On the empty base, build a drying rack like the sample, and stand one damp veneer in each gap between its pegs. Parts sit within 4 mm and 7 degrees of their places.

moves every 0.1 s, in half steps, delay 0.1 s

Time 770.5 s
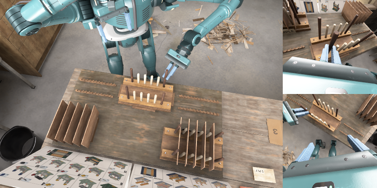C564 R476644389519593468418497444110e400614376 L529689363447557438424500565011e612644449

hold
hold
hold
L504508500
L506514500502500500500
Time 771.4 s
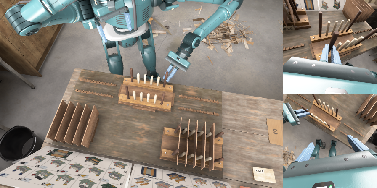C564 R476644389519593468417498444110e400614376 L529693363447558438424499565011e612645448

L500522500
L500520500
L500512500
hold
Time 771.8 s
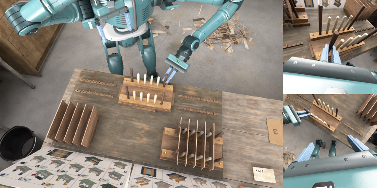C564 R476645389519593468417497444110e400614375 L529698363447558438424499565011e612647448

hold
R492508482500502500460 L500500500500500500510
R483518460500504500460 L502496502
R471528435502510500460 L506482506
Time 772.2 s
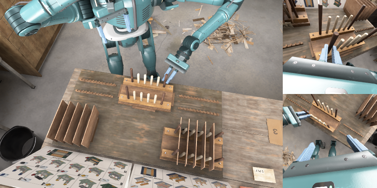C564 R475646387519593468417498444101e399615375 L529698363447558438424499565019e612647448

R466532421502516500460e456544505 L512464514
R462534411504524500460e458542509 L518448520
R460534407504528500460 L519440522
R458536405504530502460 L521436523504498500500
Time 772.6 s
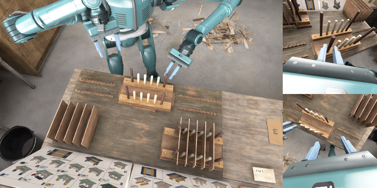C564 R468652369515594469410499456065e390624376 L532689367447558438424500565021e613643453

R458538405504532502466 L528436521510494500540
R460538407504532500500 L540438515526484499540
R460538407502530500500 L550444505542474497540e492452504
R458538405502530500500 L558450495550470497540
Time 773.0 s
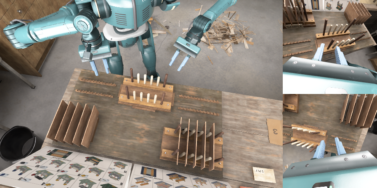C564 R460660349507595470403500477029e385632376 L540676371453566442419492558040e614638461

R458540407504532500500 L564454489554468497540
R462542409504532500500 L568458488556466497540
R464546409502530502500 L568462486554466495540
R464550411502528502500e512510488 L570464490548470495538
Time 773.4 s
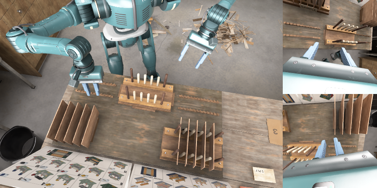C564 R451669329500596472400501500026e385637375 L553666369466586463408476530076e610628455

R464552415502526500500 L568464494540476497500
R468556425502520500500 L556468497526484499500
R475560435500512500500 L540478499
R485552458 L522488501502498498500
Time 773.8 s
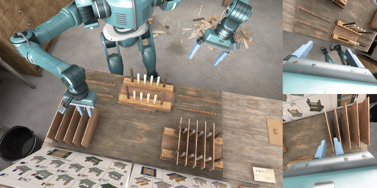C564 R444681312495597475401500517026e388640372 L566659367471594481404473509110e606622448

R493540478
R498522490
R500510496 L500502500500500500500
hold
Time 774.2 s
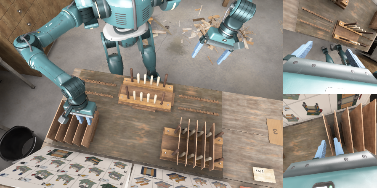C564 R442688307495597474402500518026e389643371 L568658368472594481404473509110e606622449

hold
hold
R502518500500500500497
R506536500502498500500
R504542500
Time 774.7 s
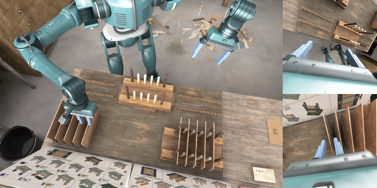C564 R443689307495596474402500518026e389644371 L568658368472594481404473509110e606622449

R502536500
R500524502
R500516500498500500477
R500508500
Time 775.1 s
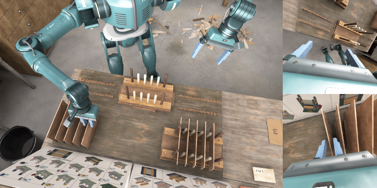C564 R443697307496597475401500517023e389647371 L568658368472594481404473509110e606622449

R500506500500500500500
R500502500
hold
hold
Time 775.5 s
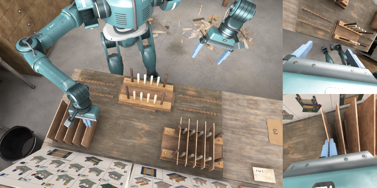C564 R443698307495597474401500517002e389647371 L568658368472594481404473509110e606622449

R500480500
R500458500
R504434502
R508424506
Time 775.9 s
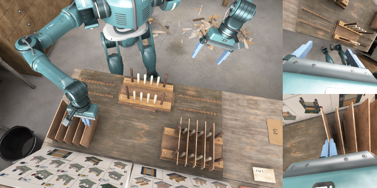C564 R443692308496597475401500517002e389646371 L568658367472594481404473509110e606622449

R522418519
R537420537e514462498
R551426551 Le498494504
R557432557
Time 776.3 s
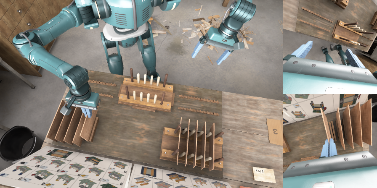C564 R449675313495597474401500517002e391639370 L568658367472594481404473509110e606622449

R559440559 L498498500
R561444561
R565448564
R566450566e538456497
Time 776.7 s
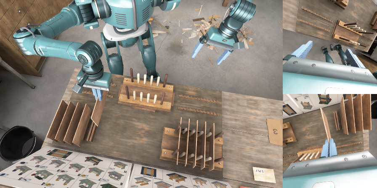C564 R461662327495596474401500517002e396632369 L568658368472594481404473509110e605621449

R566454568e538446503
R566456568502502498500e542440507
R568462570e548442509
R568470572e552452507
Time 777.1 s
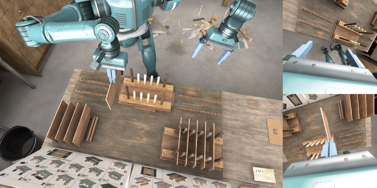C564 R475653341495597475402500518002e405621369 L568658368472594481404473509110e605621449

R570484572
R566500568
R547532549
R523558525
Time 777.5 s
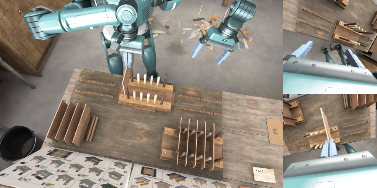C564 R489651356495597474402500518002e417614370 L568658368472594481404473509110e605621449

R506570508
R500570502
R500570500e496524488
R500570500e498522490
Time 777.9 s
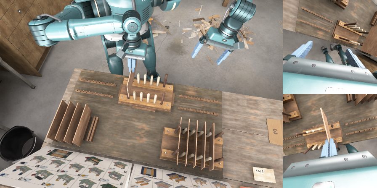C564 R491666358496597475402500518002e418618367 L568658368472594481404473509110e605621449

R498570500
R498568500
R500556500
R500542500
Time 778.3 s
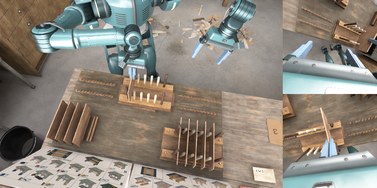C564 R491680358496597475402500518002e418624365 L568658368472594481404473509110e605621449

R500524502
hold
R500502500
hold
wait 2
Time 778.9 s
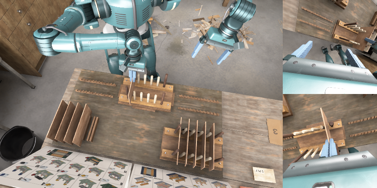C564 R491685358496597475402501518002e418627364 L568658368472594481404473509110e605621449

R500510500498500502500
R500520500
R500520500
R500514500500500500510
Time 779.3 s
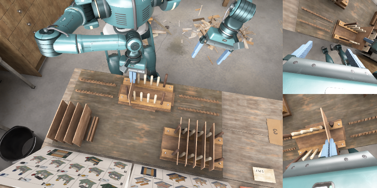C564 R491688358495596474402500518002e419628363 L568658368472594481404473509110e605621449

R500506500500500500507
hold
hold
R498500500
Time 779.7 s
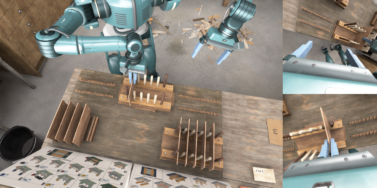C564 R491689358495596474402500518008e419628363 L568658368472594481404473509110e605621449

hold
hold
hold
hold
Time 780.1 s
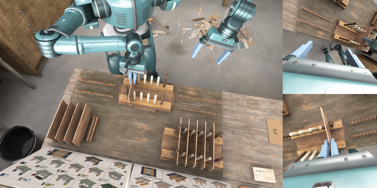C564 R491689358495596474402500518008e419628363 L568658368472594481404473509110e605621449

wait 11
R500500500500500500508
hold
hold
hold
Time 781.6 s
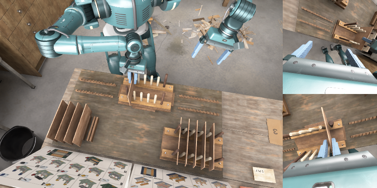C564 R491689358495596474402500518016e419628363 L568658368472594481404473509110e605621449

hold
hold
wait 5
R500500500500500500493
hold
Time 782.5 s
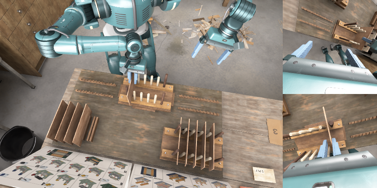C564 R491689358495596474402500518015e419628363 L568658368472594481404473509110e605621449

hold
hold
hold
hold
